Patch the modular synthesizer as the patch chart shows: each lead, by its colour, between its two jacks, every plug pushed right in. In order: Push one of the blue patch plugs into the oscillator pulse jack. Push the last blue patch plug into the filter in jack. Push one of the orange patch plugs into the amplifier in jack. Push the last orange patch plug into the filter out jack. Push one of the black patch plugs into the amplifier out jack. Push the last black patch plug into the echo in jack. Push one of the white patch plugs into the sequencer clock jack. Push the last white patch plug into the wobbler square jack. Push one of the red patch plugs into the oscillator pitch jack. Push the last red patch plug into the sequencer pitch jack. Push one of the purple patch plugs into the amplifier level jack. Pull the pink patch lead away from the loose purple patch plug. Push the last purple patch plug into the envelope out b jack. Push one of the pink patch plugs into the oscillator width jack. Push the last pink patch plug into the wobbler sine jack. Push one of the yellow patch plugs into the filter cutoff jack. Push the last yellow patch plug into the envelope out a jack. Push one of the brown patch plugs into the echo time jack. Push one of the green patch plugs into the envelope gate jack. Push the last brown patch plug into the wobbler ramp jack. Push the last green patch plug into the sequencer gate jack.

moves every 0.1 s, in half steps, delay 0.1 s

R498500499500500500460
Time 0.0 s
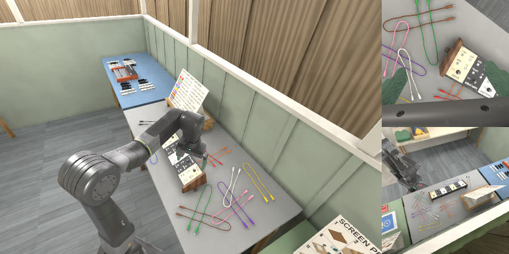C541 R503668379500600500409500541110e443596310

R494504507500494500460
R489510518500484500460
R483516532499474498500
R475524545499464498500
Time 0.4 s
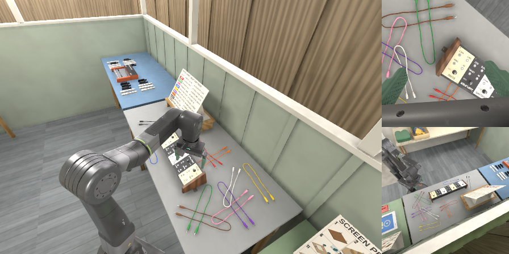C541 R502669382500600500406500533102e443596311

R465532557499454496460
R460538570500444494462
R454542576500438494500
R451544580502434492500
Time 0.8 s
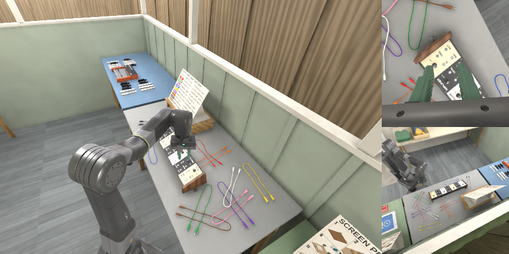C541 R494677396504600499400504496032e445596318

R450544581503434490500
R448542581501434490500
R448542583501434488500
R446544582503434488500
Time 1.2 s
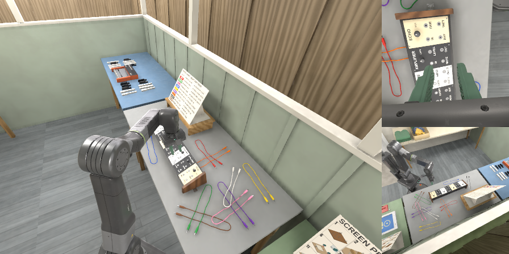C541 R481688416512599504419512443032e444599332

R446544580504436487500
R444542580504436487500
R442542579504434485500
R442542579505434483500
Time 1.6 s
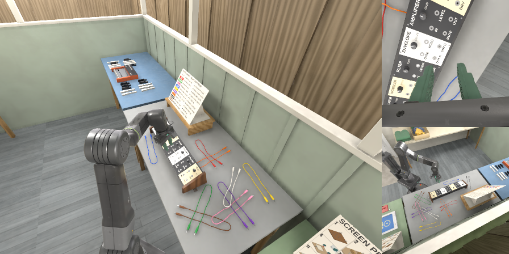C541 R470697432518598512452519414032e441602341

R443542577505436483500
R443540577505436483500
R440540579505436481500
R438540578506436479500
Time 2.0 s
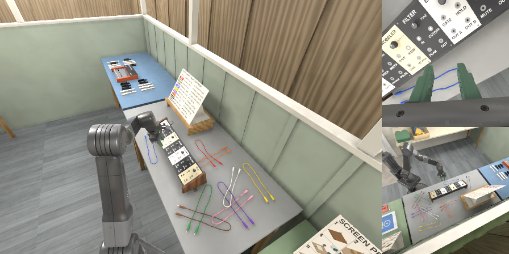C541 R458706450522595524501524403032e436608353

R439540576506436479500
R438540574508438479500
R438540574508438477500
R436540573508438477500
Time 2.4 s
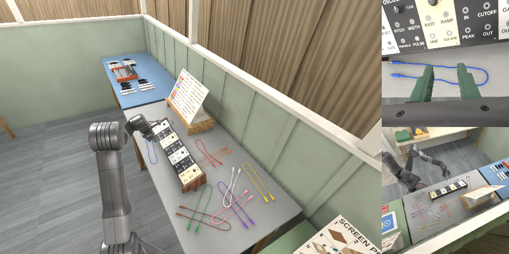C541 R442717469523589540555522420032e427617367

R436540573508438477500
R438542572511438476500
R438544572513440477500
R439546568513442477500
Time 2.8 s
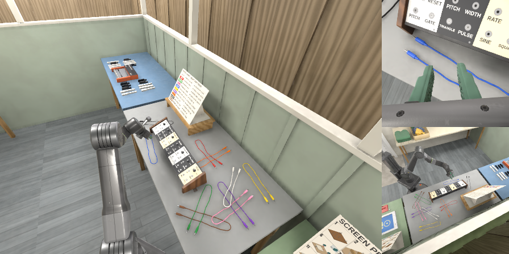C541 R429726483517583553586514450032e423624375

R447544564512448479500
R455544556511456482500
R469542545508468488500
R482540534507480491500
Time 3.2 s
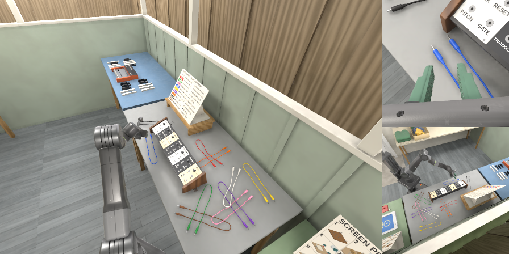C541 R417737496508577563599502485032e418636385

R495534524505490497500
R504526516502498501500
R504514507
hold
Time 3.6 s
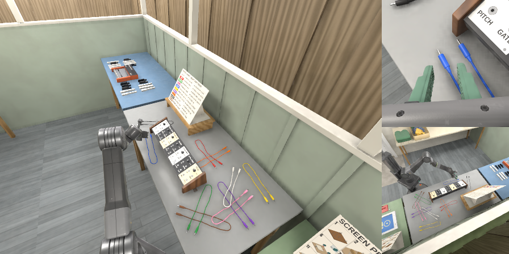C541 R416744502506576565600500491032e418644391

hold
R502498499
hold
R502500499
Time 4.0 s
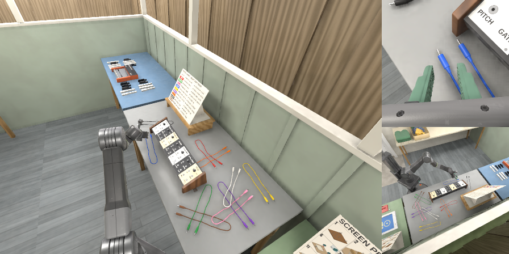C541 R416744502506576565600500491032e418644391

R501508504
R501516513
R501522517
R503520518
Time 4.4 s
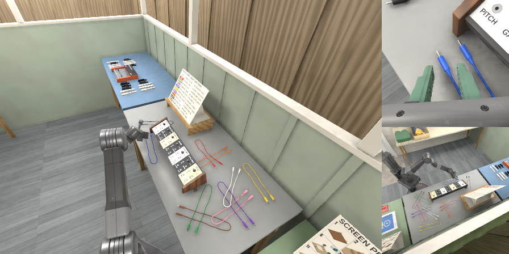C541 R416747504506576565600500491032e418647392

R502520515
R503516511
R502512507
R503506505
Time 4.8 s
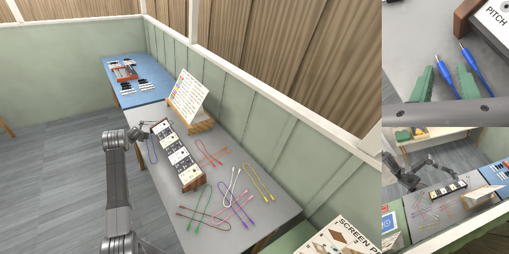C541 R417752508506576565600500491032e417652396

R501502502
R501502502500500500468
hold
hold
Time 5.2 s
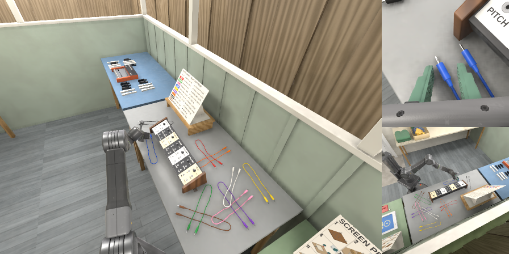C541 R417752508506576565600500491032e417653396

hold
hold
hold
hold
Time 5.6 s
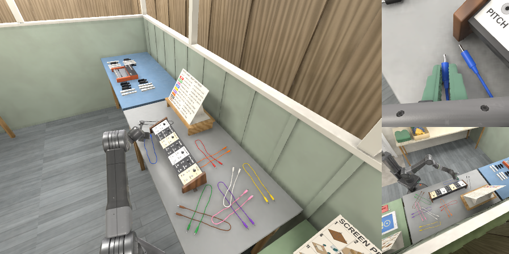C541 R417752508506576565600500491010e417654396

hold
R501486498
R501468496
R509446484496508501500
R519434468491516504500
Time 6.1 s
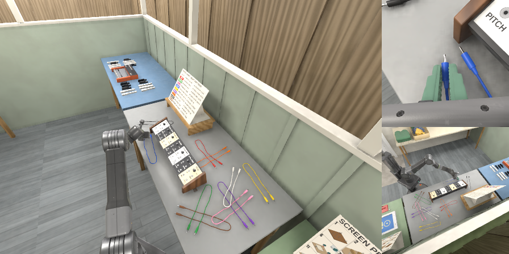C541 R417749509506576565600500491010e417652395

R530422452484526506500
R542414441479534507500
R546408432479538509500
R550406427479538509500
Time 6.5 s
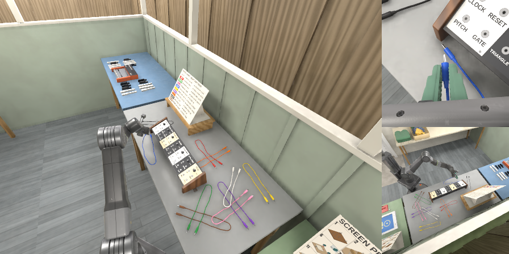C541 R423733499514582555596502473010e419639387

R551406423479538507500
R553408422479538507500
R554410420481536507500
R554410420483534508500
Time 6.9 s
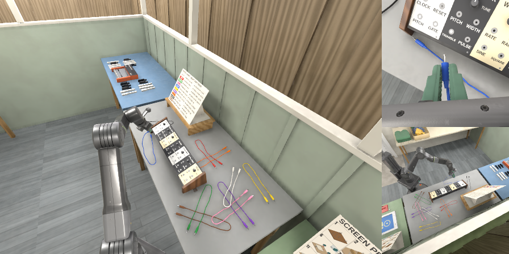C541 R435711481522591535583502444010e425623373

R552410419484534506500
R552410419484534504500
R552410419486532504500
R554410420488532505500
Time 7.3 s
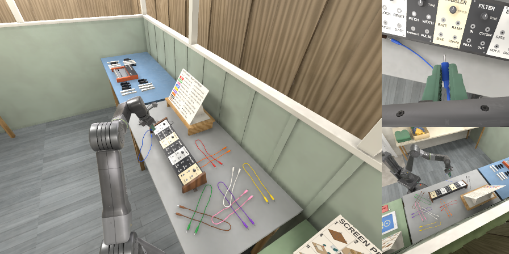C541 R445694466524595521569499427010e429615365

R554410420491530504500
R553408422491530502500
R551408423493530502500
R551408423495528503500
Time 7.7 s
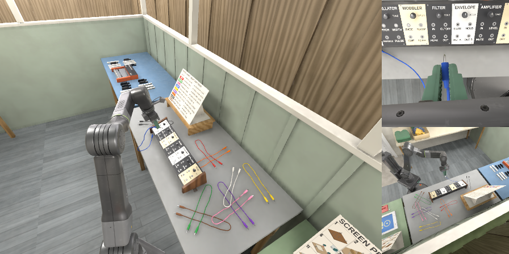C541 R457672447524597508548495413010e435606350

R551406423498526501500
R550404425498526501500
R548404426500526500500
R547404428504526499500
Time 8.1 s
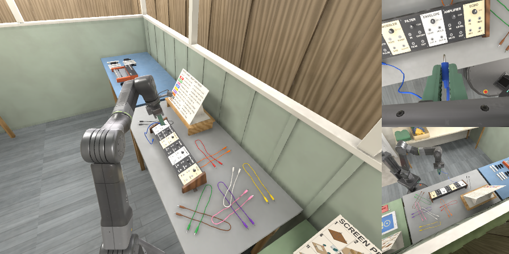C541 R467655433524597502533494406010e438602341

R547402430507526498500
R546404432509528498500
R546404438512530501500
R541418451515530504500
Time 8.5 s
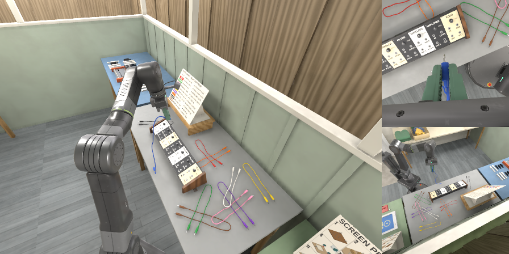C541 R477634418525597503513499401010e441599330

R508482500511524513500
R475550553504516522500
R458586582499508525500
R455592579497504524500
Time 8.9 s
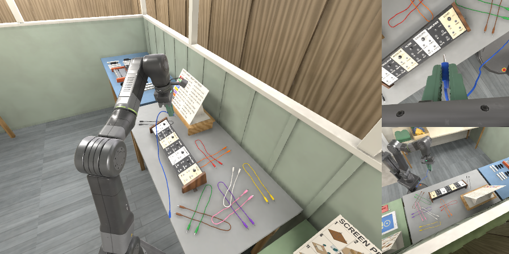C541 R479629418516599506495507400010e442599331

R455590572500500523500
R455590572500500521500
R454590574502500521500
R454590574504498522500
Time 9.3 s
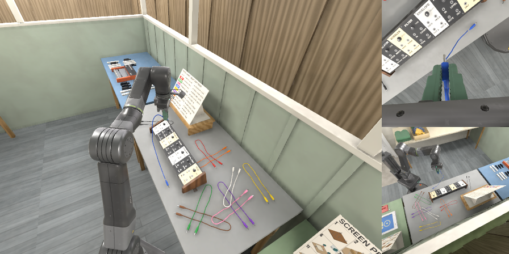C541 R468652437497600504492504400010e444605348

R455588572504498522500
R455588572506498523500
R454588574508498523500
R457588573508498523500
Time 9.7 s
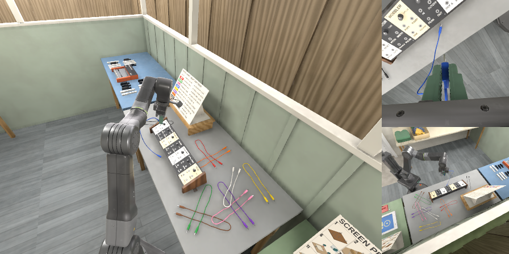C541 R459670452482598506492505400010e444611359

R458590573510498524500
R462592575512498522500
R465592573514498523500
R468592570514498523500
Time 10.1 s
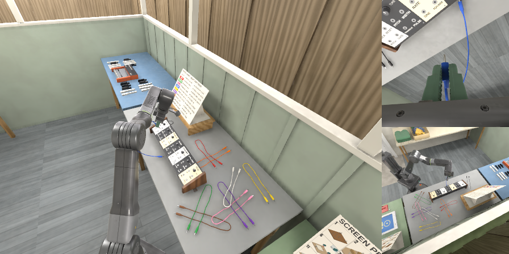C541 R450690469466593512492510401010e446621373

R471590567515498521500
R474586561515498519500
R489580547513498514500
R506572531508498508500
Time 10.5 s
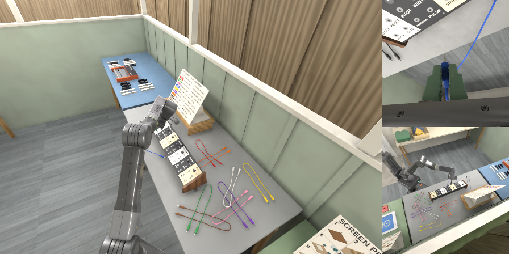C541 R443711484452585520492518402010e448634385

R516562517
R521550508
R517536505
R512526503
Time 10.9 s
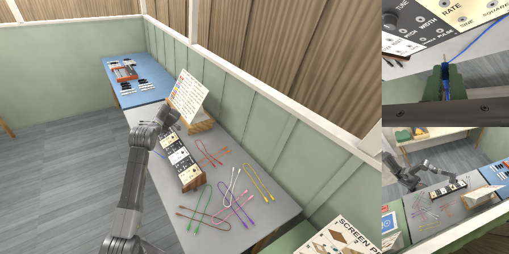C541 R446725489448583522492521403010e451643392

R504514501
hold
hold
hold
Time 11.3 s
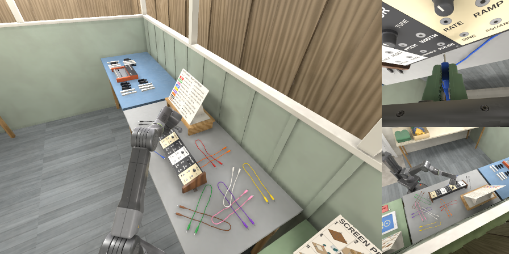C541 R447729490448583522492521403010e452645393

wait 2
R501496496
hold
R501496496
hold
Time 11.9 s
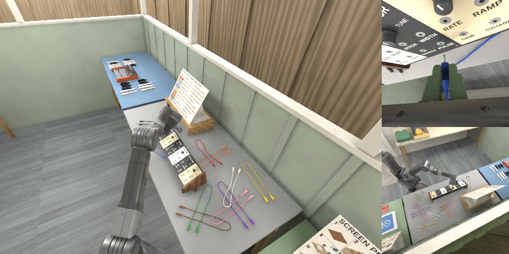C541 R447729490448583522492521403010e452645393

hold
R502498501
R503500505
R503504505
R503506503
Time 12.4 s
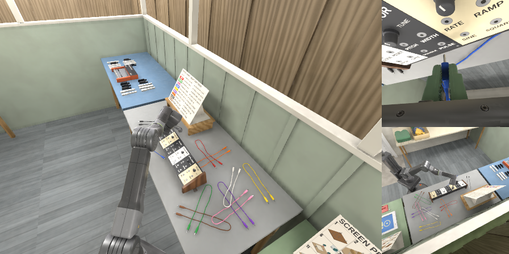C541 R447729490448583522492521403010e452646393

R504506501
R504508499
R504508499
R504508499
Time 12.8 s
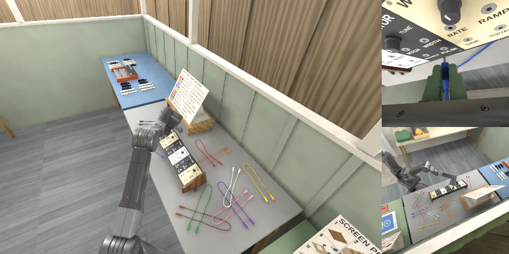C541 R448731491448583522492521403010e452648394

R504508499
R504508499
R504508501
R504510499
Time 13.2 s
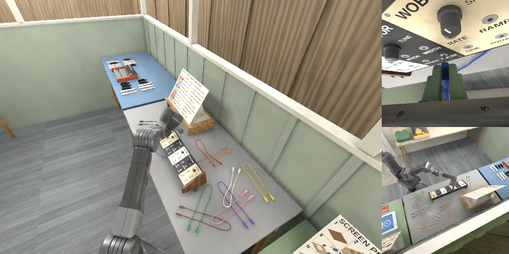C541 R449733492448583522492521403010e453649395

R504512499
R506514502
R506512502
R506516502
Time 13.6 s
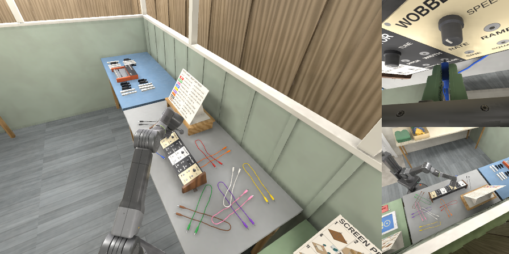C541 R449734492448582522492521403010e453651396

R506518502
hold
hold
R502504499
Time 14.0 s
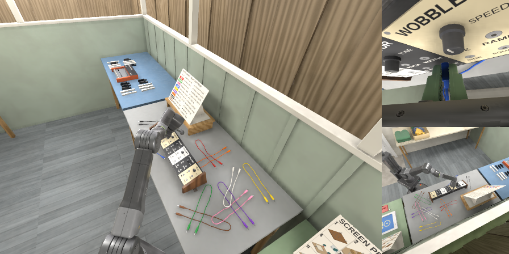C541 R450736492447582522492521403010e454652397

R501500498501502498510
R501498498501500498508
R501498498501500498500
hold
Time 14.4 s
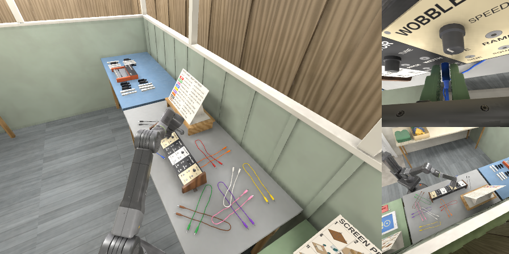C541 R450736492448582522492521403020e454651396

R501496496
R508486494
R515472490
R521454485
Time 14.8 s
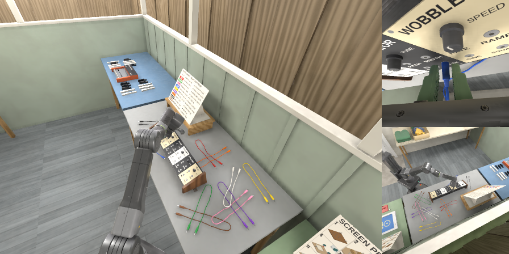C541 R451734492448583522492521403018e454650396

R523440484
R516422480
R505408476498500499508
R490404470488504490500
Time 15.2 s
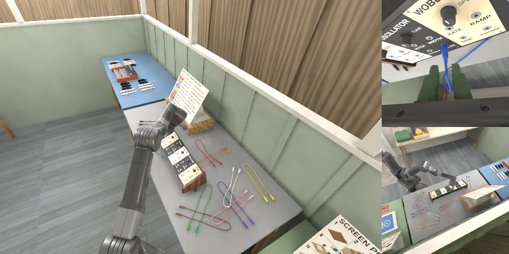C541 R455720488448583523492521403018e455644391

R476416466476510481500
R464448467465516469500
R461480470459522461500
R458502473461528456500
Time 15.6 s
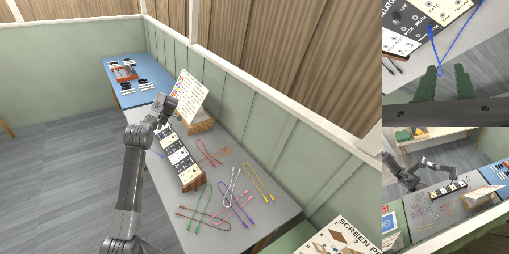C541 R449705481465593509485504401026e448635386

R460512474464530452500
R461520475468532451500
R465528476472532451500
R472546475475532447500
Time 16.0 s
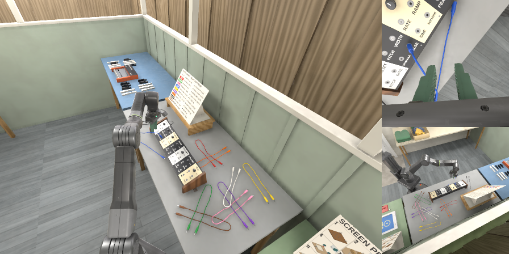C541 R441708477499599488460488409026e434641391

R481564478479532448500
R495582482485526456500
R504590485491518466500
R510586486494512476500
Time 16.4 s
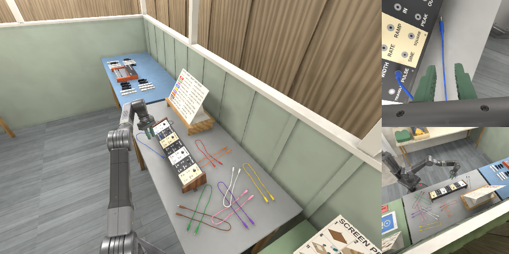C541 R438723473529592472438495421026e422654397

R512574489497510482500
R512560489497506489500
R512550489
R509536490
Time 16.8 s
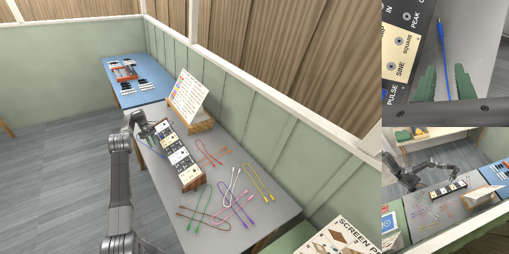C541 R440739471537586467433500425026e420663401

R508524492
R504512493
hold
R501498498
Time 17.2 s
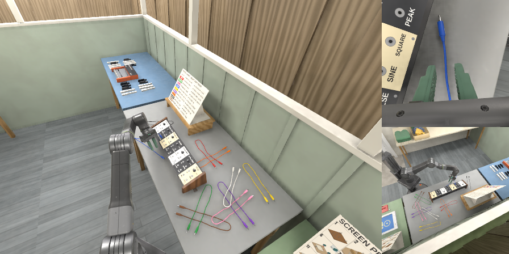C541 R441744470537587467434500425026e420664402

hold
hold
hold
hold
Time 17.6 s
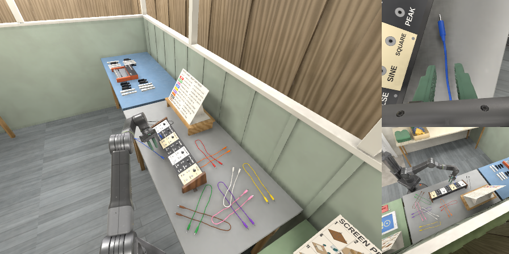C541 R441744470537587467434500425026e420664402

R507512491500500500494
R511526484
R513528483
R512522487
